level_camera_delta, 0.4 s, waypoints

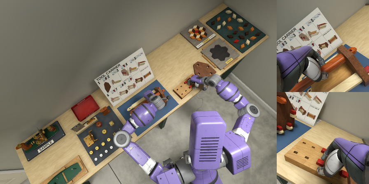R 318 1301 547, -17 97 -14, -64 0 77, 14, tips 15 26 124, 15 67 125, 6 43 74, -10 40 66. L 1 1193 408, 2 100 -3, 52 -4 -85, 18, tips 17 -34 125, 22 -67 125, 3 -67 124, -10 -40 66. Base. Camera 1349, -7 93 36, 100 8 0

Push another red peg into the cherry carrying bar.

R500499500500500500494t500504500i500495500m500500500r500500499 L500499500500500500485t502472488i499514496m501513494r500500499 B500500500
